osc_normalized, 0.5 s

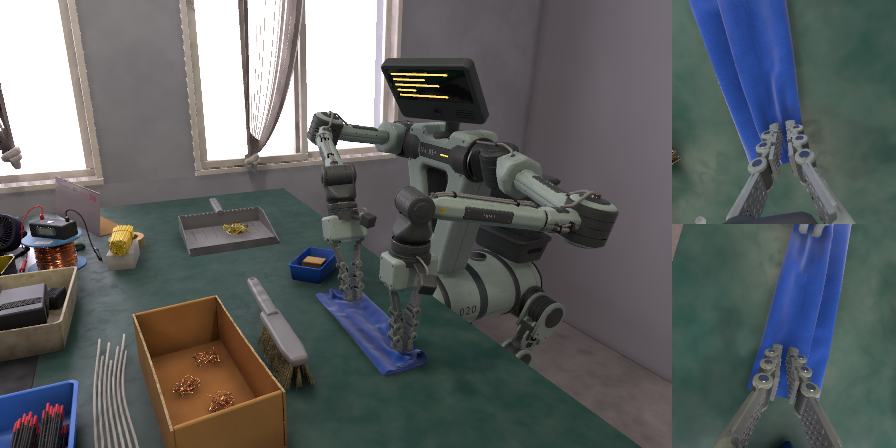R 521 297 784, 3 36 -93, 100 0 4, 8. L 523 495 782, 4 0 -100, -100 0 -4, 8. Camera 928 1109 1244, -39 -86 -32, -91 41 0

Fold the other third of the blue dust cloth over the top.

[0.029, 0.004, -0.008, 0.000, 0.000, 0.000, 0.64, 0.031, 0.001, 0.001, 0.006, 0.003, 0.001, 0.60]
